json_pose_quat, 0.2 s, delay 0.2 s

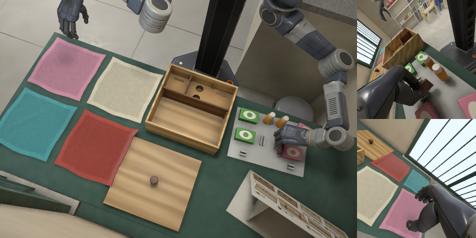R 439 -431 243, 0 0 -100, 100 0 0, 62, tips 15 8 125, 21 85 125, 4 86 125, -12 86 122, -28 89 109. L 446 441 74, -1 -1 -100, 2 100 -2, 0, tips 17 -38 123, 21 -54 125, 5 -52 124, -12 -48 122, -27 -51 109. Base. Camera 949 132 1130, -35 -9 -93, -40 91 7
{"right": {"position": [0.439, -0.431, 0.243], "rotation": [0.000, 0.707, 0.707, -0.002], "gripper": 0.062, "thumb": [0.015, 0.008, 0.125], "index": [0.021, 0.085, 0.125], "middle": [0.004, 0.086, 0.125], "ring": [-0.012, 0.086, 0.122], "little": [-0.028, 0.089, 0.109]}, "left": {"position": [0.446, 0.441, 0.074], "rotation": [0.003, -0.011, -1.000, 0.007], "gripper": 0.000, "thumb": [0.017, -0.038, 0.123], "index": [0.021, -0.054, 0.125], "middle": [0.005, -0.052, 0.124], "ring": [-0.012, -0.048, 0.122], "little": [-0.027, -0.051, 0.109]}, "base": [0.000, 0.000, 0.000]}

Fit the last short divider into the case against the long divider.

{"right": {"gripper": 0.063, "index": [0.021, 0.085, 0.126], "little": [-0.028, 0.090, 0.109]}, "left": {"position": [0.445, 0.422, 0.127], "rotation": [0.003, -0.011, -1.000, 0.008], "thumb": [0.019, -0.069, 0.107], "index": [0.019, -0.034, 0.115], "middle": [0.005, -0.044, 0.120], "ring": [-0.012, -0.044, 0.119], "little": [-0.027, -0.052, 0.109]}}
